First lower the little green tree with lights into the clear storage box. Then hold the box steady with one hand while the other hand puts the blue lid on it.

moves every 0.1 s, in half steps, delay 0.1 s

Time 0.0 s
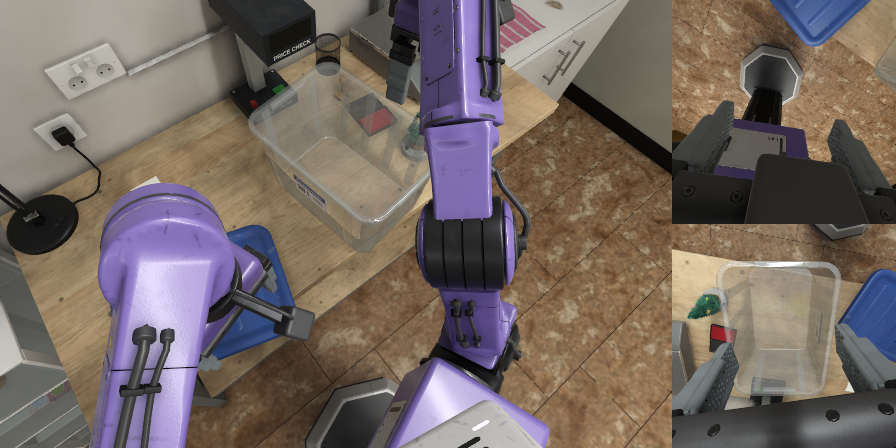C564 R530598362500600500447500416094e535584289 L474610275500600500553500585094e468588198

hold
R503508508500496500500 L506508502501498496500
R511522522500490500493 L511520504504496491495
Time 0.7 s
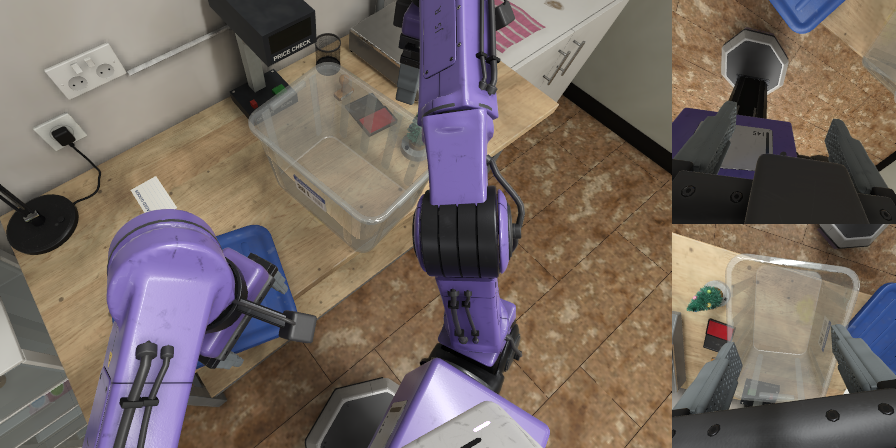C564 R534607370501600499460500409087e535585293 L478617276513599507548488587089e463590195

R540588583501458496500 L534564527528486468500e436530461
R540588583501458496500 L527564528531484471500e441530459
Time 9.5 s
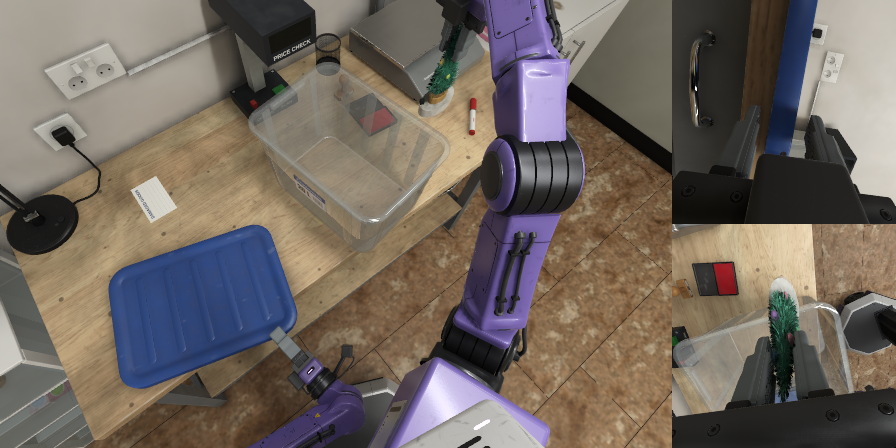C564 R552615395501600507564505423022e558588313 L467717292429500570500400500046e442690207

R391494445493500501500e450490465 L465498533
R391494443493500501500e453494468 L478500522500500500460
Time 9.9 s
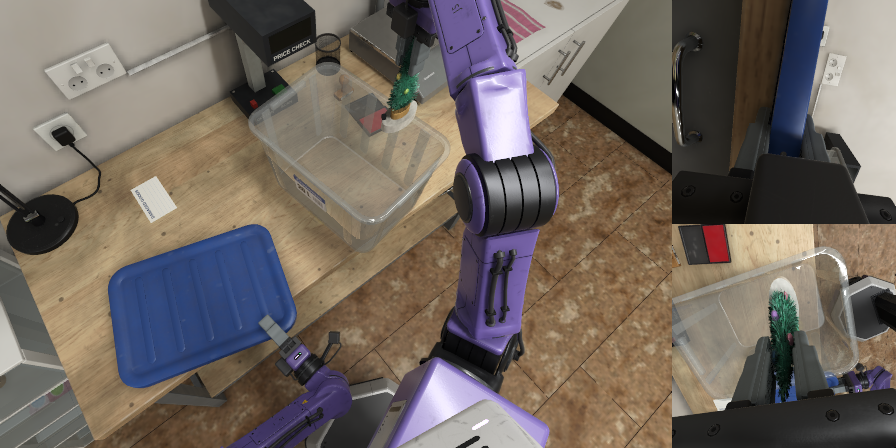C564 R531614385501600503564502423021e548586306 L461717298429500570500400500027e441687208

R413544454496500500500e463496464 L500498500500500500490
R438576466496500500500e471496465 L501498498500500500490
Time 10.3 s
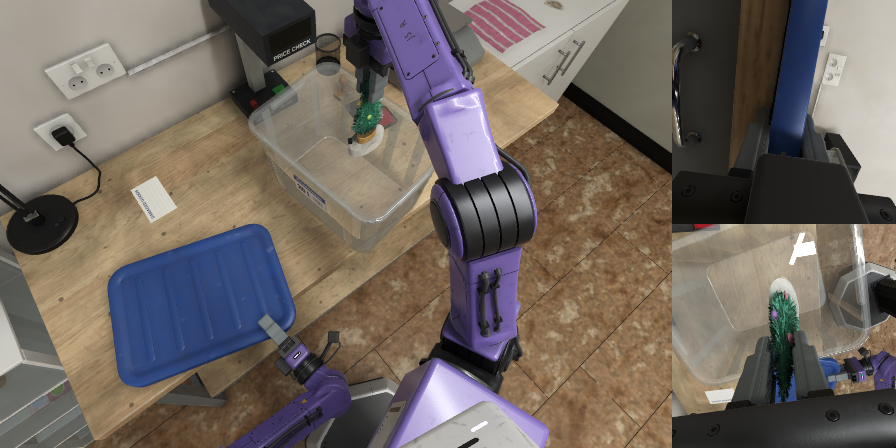C564 R516624377501600500564500423021e541585299 L461717298429500570500400500028e441687209

R499618497e490500487 L502480501507500505500
R503618499 L503462499515500510500
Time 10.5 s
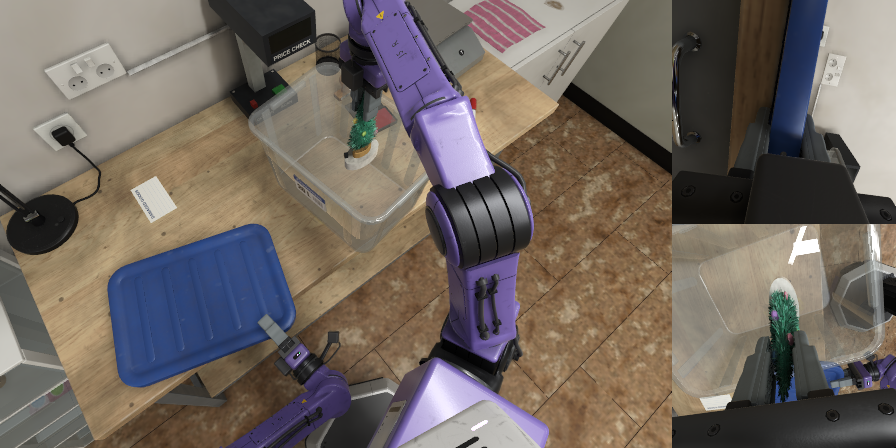C564 R515636377500600500564500423021e539585297 L461716298429500570500400499028e440687208

R501616498e506502511 L501442498522500515500e497496501
R501616498e521500523 L501426498529500518500e497494501
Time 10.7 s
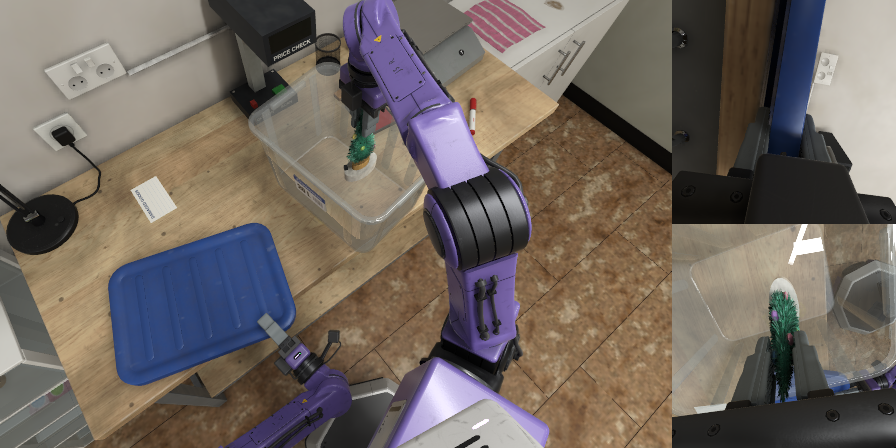C564 R515647377500600500564500423021e539585296 L461713298429495570502400495028e440686209

R501616498e526502532 L501416498533500520500
R503612499e522506537 L503416497532500522500
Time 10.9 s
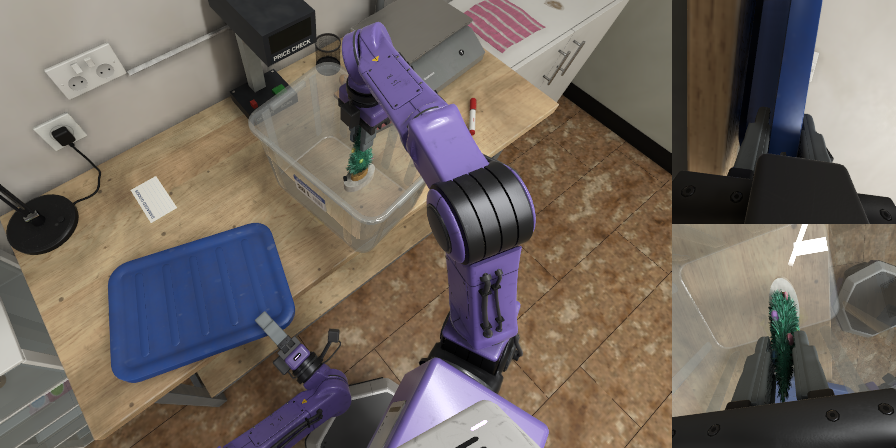C564 R515658377501600500564500423021e540585298 L461706298429485569507401485028e440686209

R503604499e517510539 L503422497530500521500
R501584498e517510537 L501434496527500518500
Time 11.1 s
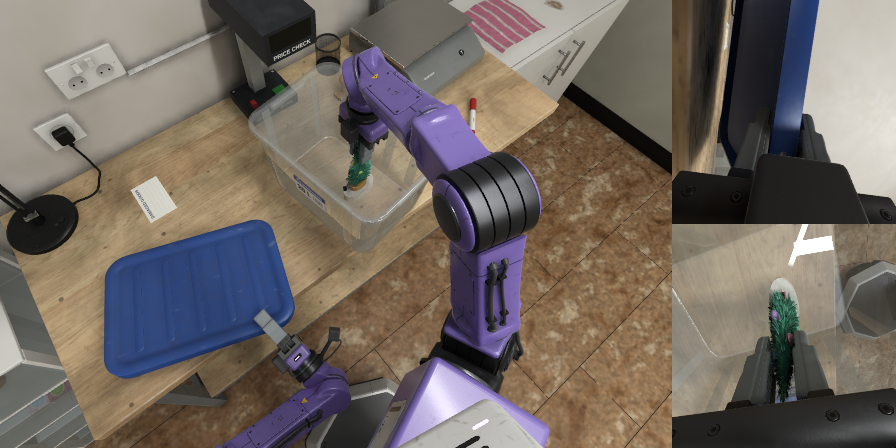C564 R516669377500600500564500423021e542586301 L461698298430474567513404476028e440685209

R499562497e519510533 L501450496521500513500
R501542498e521508528 L501468496511500509500
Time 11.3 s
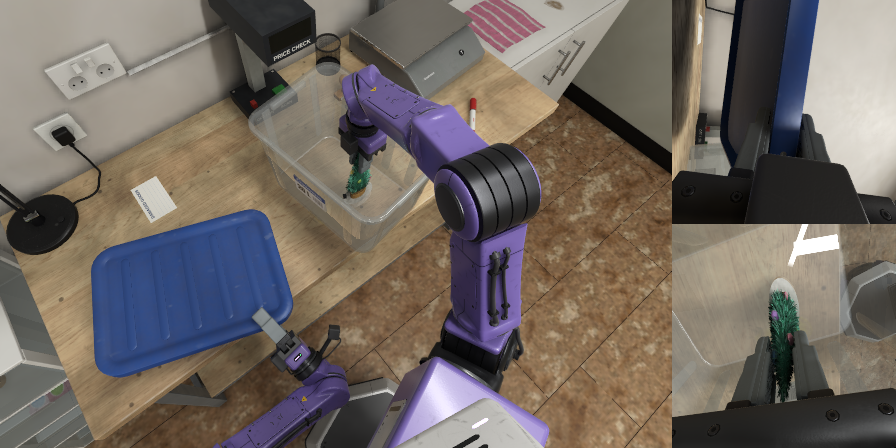C564 R515677377500600500564500423021e544587305 L461692298432465564517407468027e439684209

R503532499e519506523 L503484497506500507500
R501520498
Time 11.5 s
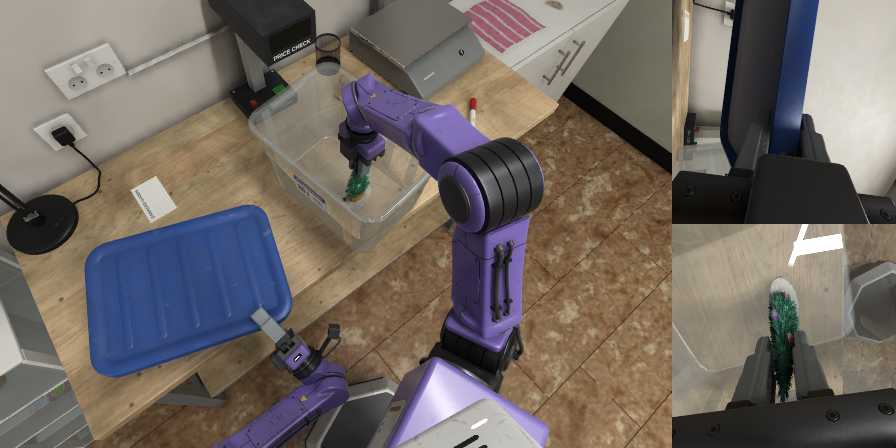C564 R515681377500600500564500423021e546587308 L461690297432462563519408465027e439684209

hold
R501502498500500500540 L500498500502500505500
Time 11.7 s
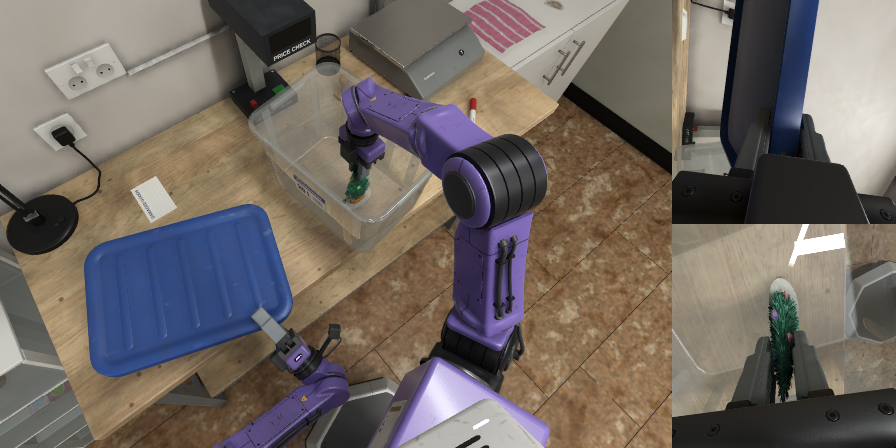C564 R515683377500600500564500423021e547588310 L462690297432462563519408465027e439684209

R501500498500500500540
R501498498500500500540
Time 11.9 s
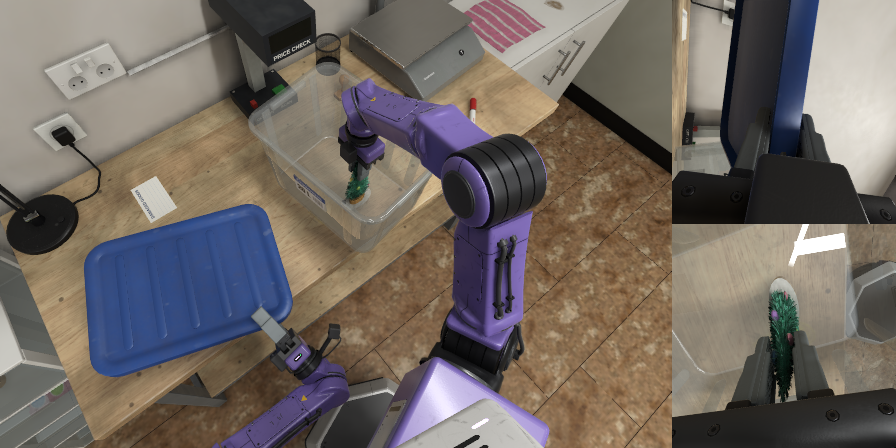C564 R515683377500600500564500423021e547588310 L461690297432462563519408465027e439684209

R501498498500500500540 L501496498502500505500
R501498498500500500536
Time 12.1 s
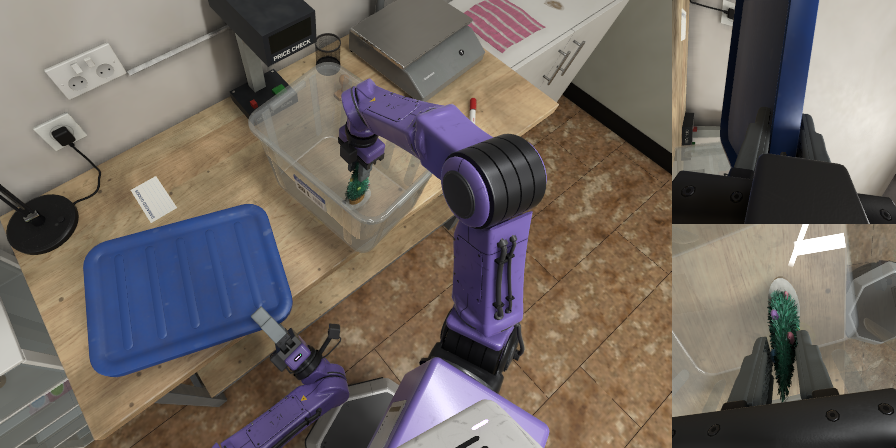C564 R515683377500600500564500423041e547588310 L461690297432461563520408465027e440684209

hold
hold
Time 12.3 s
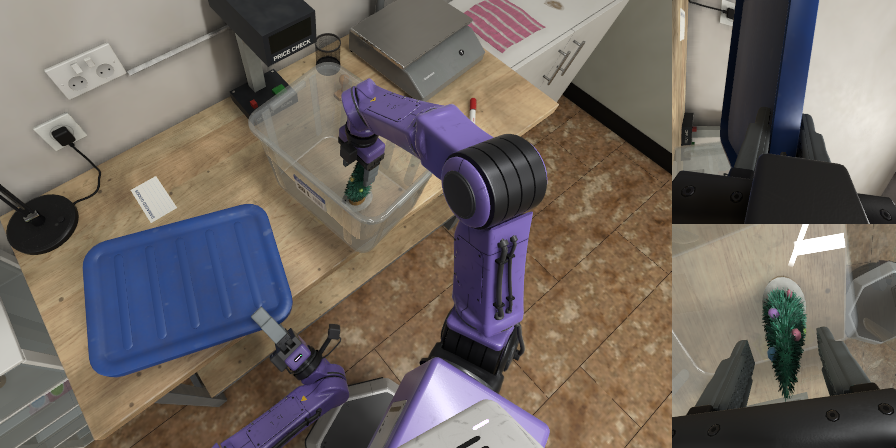C564 R515683377500600500564500423062e547588310 L461690297433461563520409465027e439684209

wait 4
L500496500
L500496500502500505500
hold
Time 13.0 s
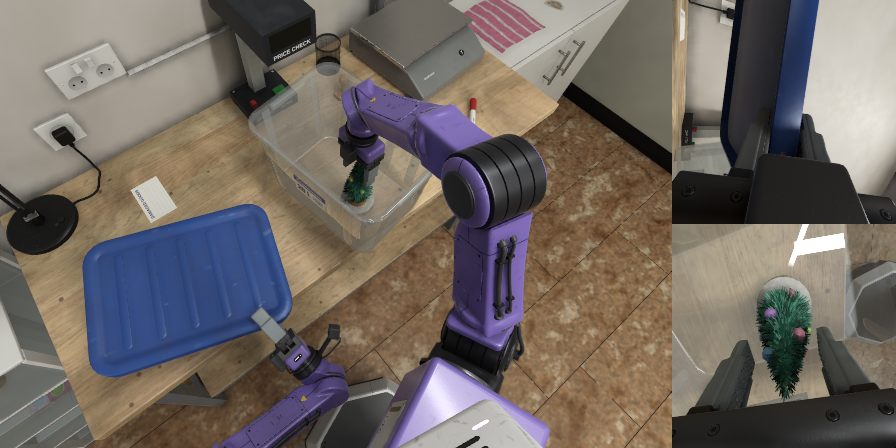C564 R515683377500600500564500423062e547588310 L461690297433461563520409465027e439684209

hold
R500478500e518498499
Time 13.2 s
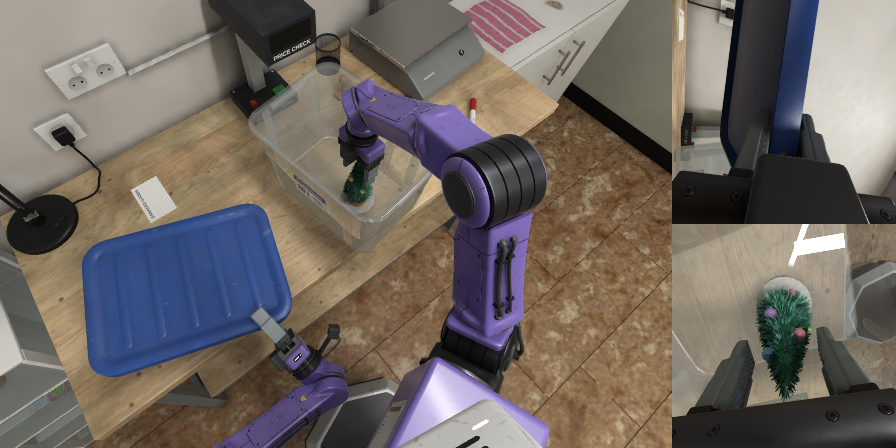C564 R515683377500600500564500423062e547588310 L461689297433460563521409465027e439684209

R500454500e530492495
R502420501e531486482
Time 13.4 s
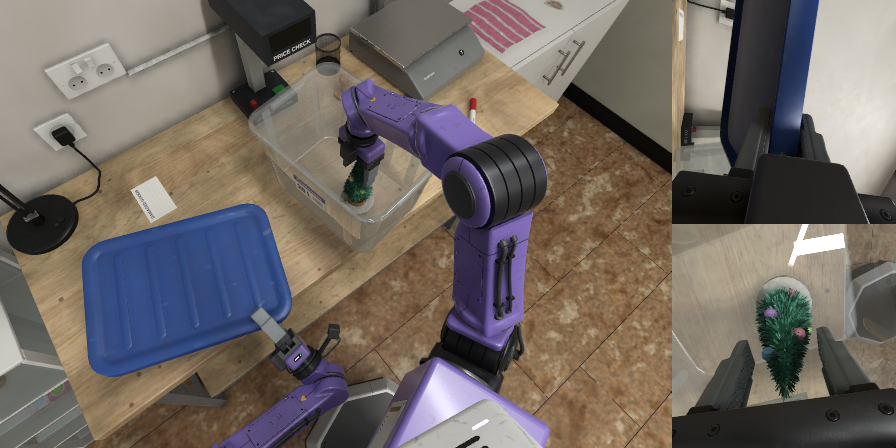C564 R515682377500600500564500423062e548588310 L461690297433461563521409465027e439684209

R503398499e520484471
R506382500499500502500e515486469
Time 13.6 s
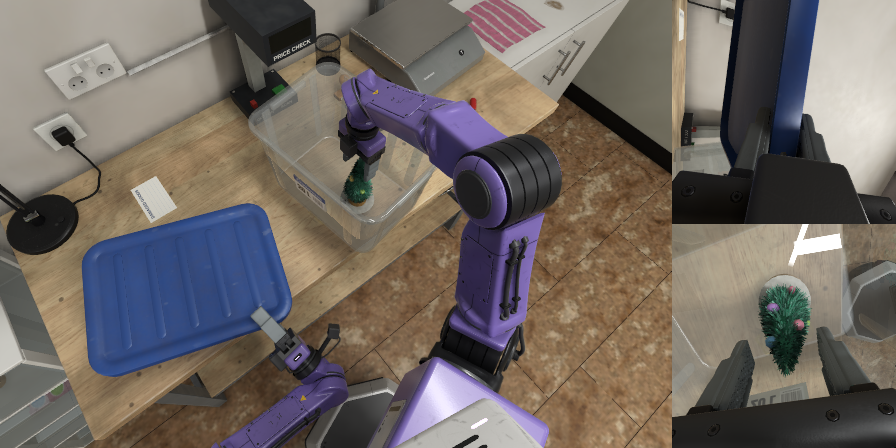C564 R515676377500600500564500423062e551587308 L461689297433461563521409465027e439684209

R514382508e516490476 L501496498
R542406525496498505500e517496494
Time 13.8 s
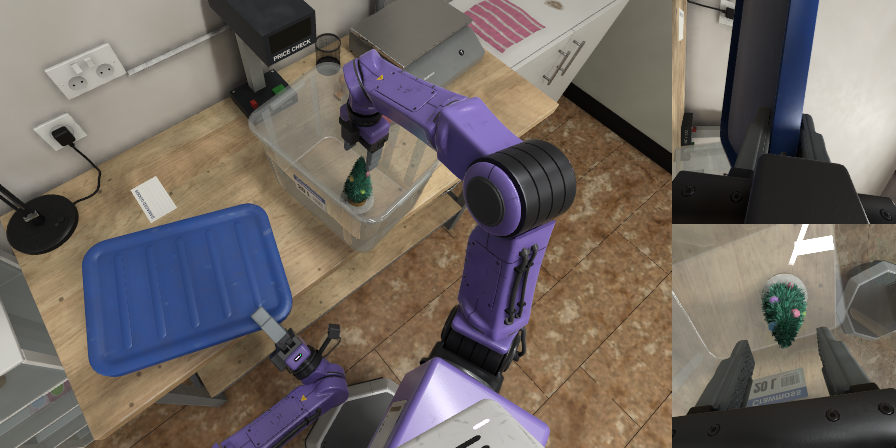C564 R516665377500600500564500423062e552585305 L461690297433460563521409465027e439684209

R572438546494496510500e522504515
R596470560492496514500e530512533
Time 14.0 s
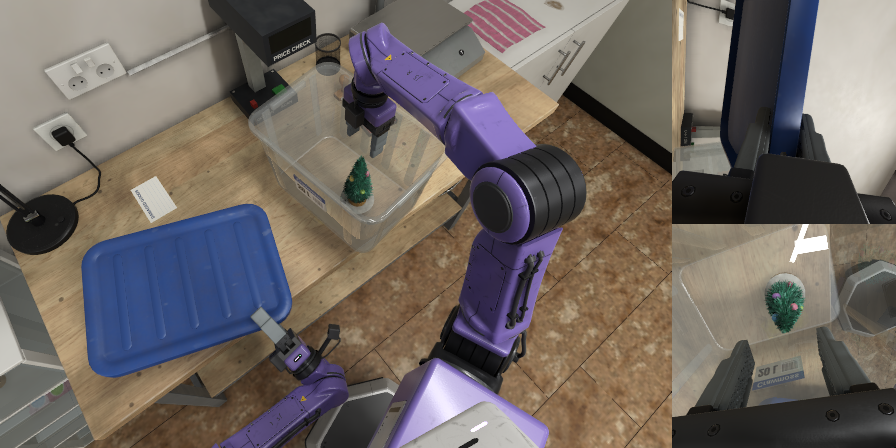C564 R518655378499600500564501423062e554585304 L461689297433460563521409465027e439684209

R605488566491496516500e535520546 L502494501
R605496566492496514500e537528554 L502476501503504503500
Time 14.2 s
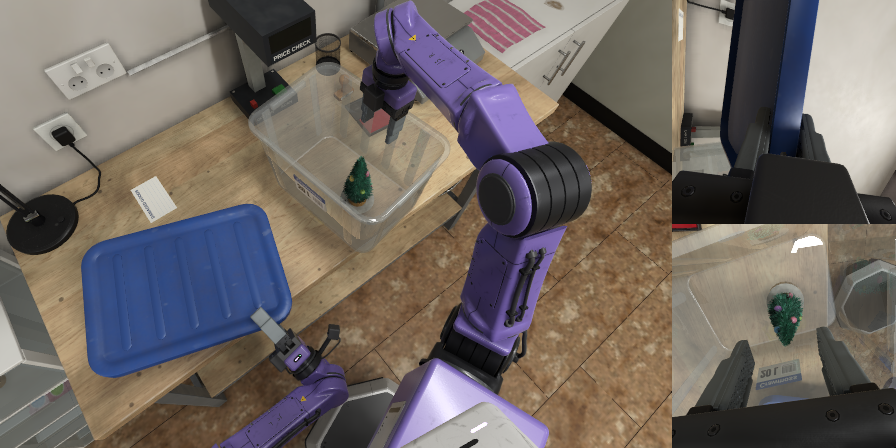C564 R527651384494600497565502424062e557585307 L461689297433460563521409465027e439684209

R603496565492496514500e543536560 L502452501503506503500
R604496563492496514500e549544567 L502420501502508505500
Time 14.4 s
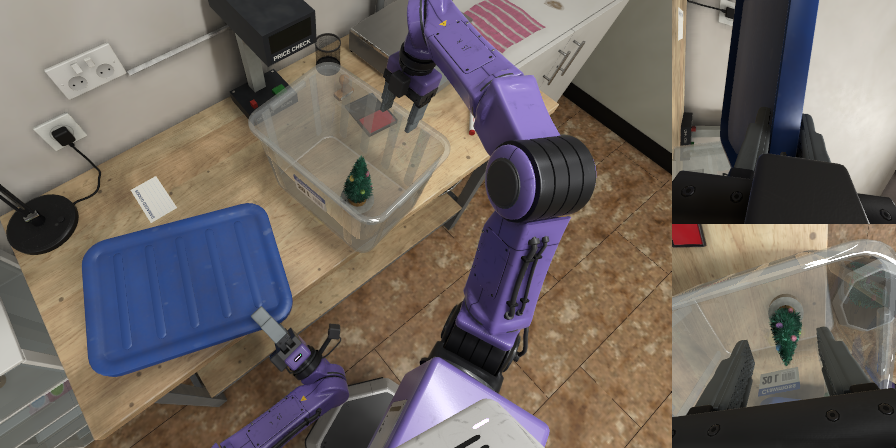C564 R537650390489599494566503425062e560588312 L462688297433461563520409464027e439683209

R602498563491496516500e551554570 L506396500502510505500
R593516557489494522500e553568573 L513378501502514505500
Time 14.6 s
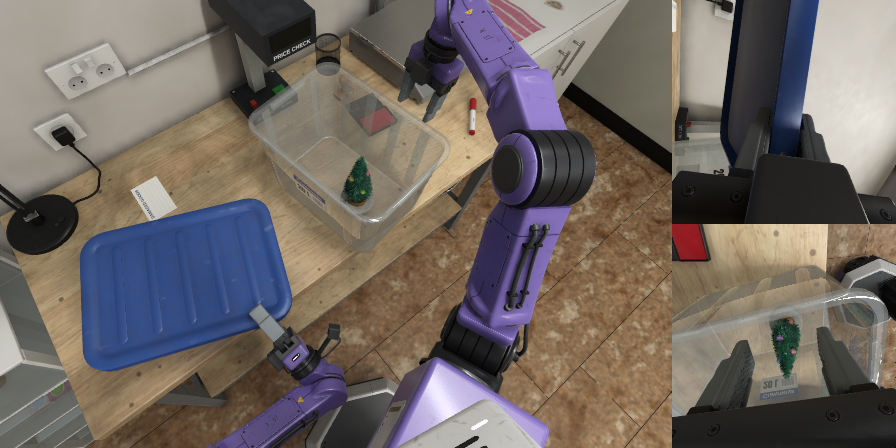C564 R546650396484598491567504426062e565592318 L462682297435461565519409464027e437679209

R578538547487494527500e553580573 L518372499502518505500
R545566522483492532500e550576559 L527372496502522505500
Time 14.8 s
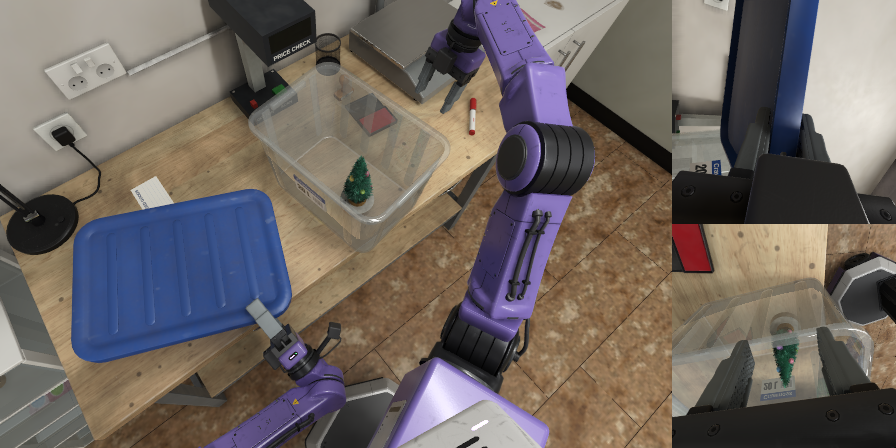C564 R556650402478597487568506427062e570598325 L463671298438461568517408464027e433673208

R514584502481490536500e545566544 L538374498502526505500
R490592487481490537500 L551382508501530503500e488434493
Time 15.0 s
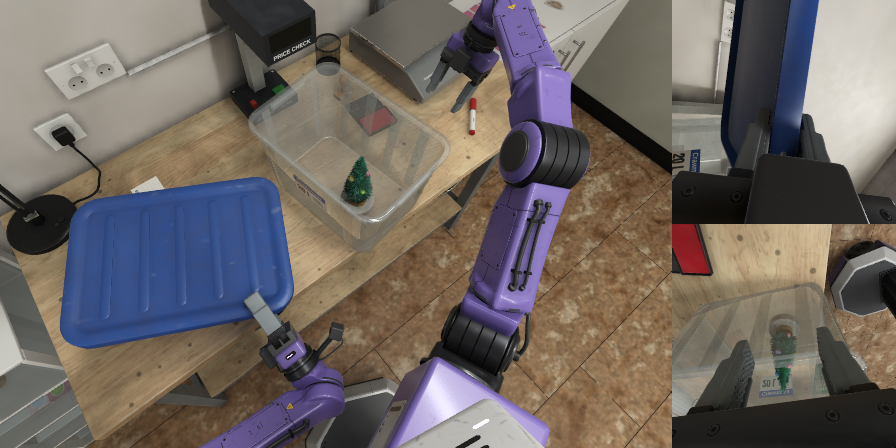C564 R561656405469593482569509428062e575606331 L465659298443462573515408463027e430665207

R481594482482490538500 L561394520499534502500e493444497
R480594481481490537500 L573424538499538502500
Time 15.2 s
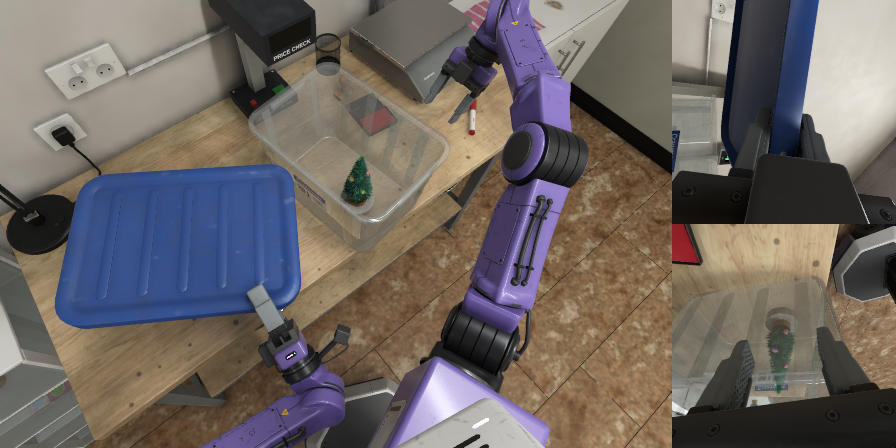C564 R561665404458587474570513430062e579611335 L469648298451463579510408463027e429657206

R480596481481490537500 L579452551499542502500
R482596480481490537500 L582480553499542502500
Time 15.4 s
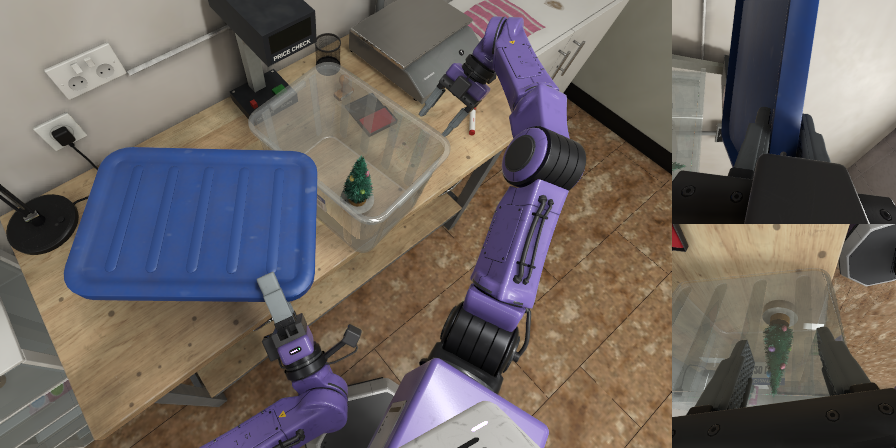C564 R559674402449580468571517431062e582618337 L476640301461465585505407463027e429653206

R478594478481492536500 L583494546502542501500e512504524
R474578472488494525500e513554516 L582504533502540501500e510514519
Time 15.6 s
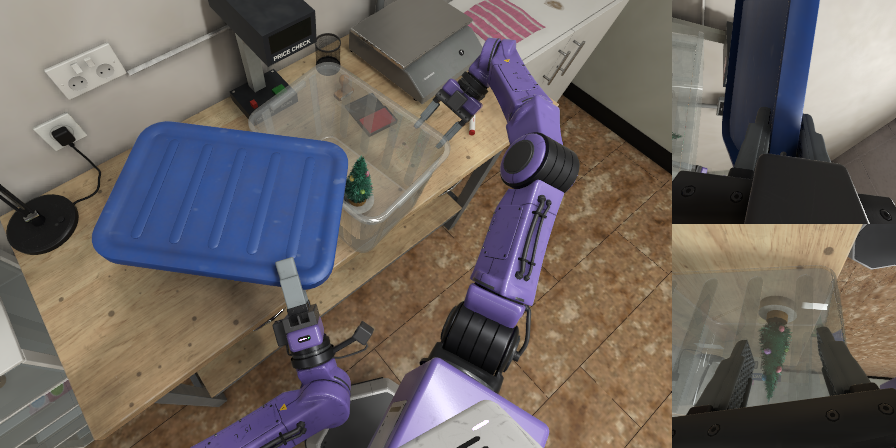C564 R557683401441571461571521432062e585626340 L484638306474466590499407464027e430651208

R470560467492498514500e505516504 L581506524502542501500e509516515
R472534467e501486496 L577506518500540500500
